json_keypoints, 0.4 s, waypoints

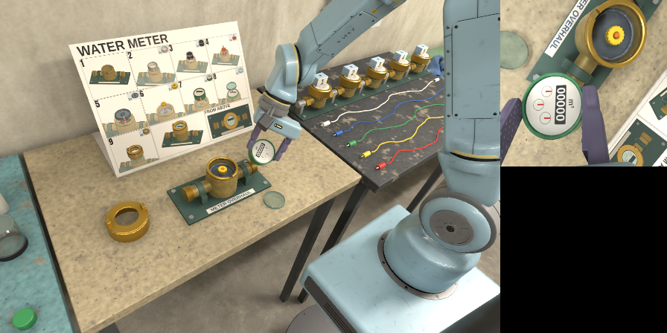R 437 179 120, -3 42 -91, 62 72 31, 58. Camera 27 544 579, 54 -48 -69, -58 -81 11
{"arm": {"points": [440.9, 128.3, 229.1, 412.8, 151.0, 108.1, 461.7, 207.1, 132.7]}}

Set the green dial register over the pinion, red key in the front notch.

{"arm": {"points": [467.4, 126.4, 220.0, 424.8, 194.7, 123.7, 492.5, 219.2, 139.3]}}
